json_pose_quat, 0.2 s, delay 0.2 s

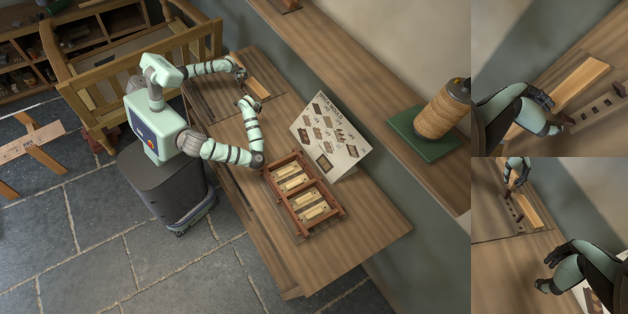R 524 -209 124, 0 0 -100, 100 9 0, 31, tips 12 17 104, 18 61 106, 3 61 105. L 674 51 100, 1 0 -100, -100 6 -1, 30, tips 12 -18 105, 18 -61 106, 3 -61 106. Base. Camera -252 -865 1388, 34 36 -87, 72 -69 0
{"right": {"position": [0.524, -0.209, 0.124], "rotation": [0.002, 0.673, 0.740, -0.002], "gripper": 0.031, "thumb": [0.012, 0.017, 0.104], "index": [0.018, 0.061, 0.106], "middle": [0.003, 0.061, 0.105]}, "left": {"position": [0.674, 0.051, 0.100], "rotation": [0.002, -0.686, 0.728, -0.003], "gripper": 0.030, "thumb": [0.012, -0.018, 0.105], "index": [0.018, -0.061, 0.106], "middle": [0.003, -0.061, 0.106]}, "base": [0.000, 0.000, 0.000]}

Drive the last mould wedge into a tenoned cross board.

{"right": {"position": [0.525, -0.209, 0.124], "gripper": 0.032}, "left": {"position": [0.674, 0.052, 0.072], "thumb": [0.013, -0.018, 0.105]}}
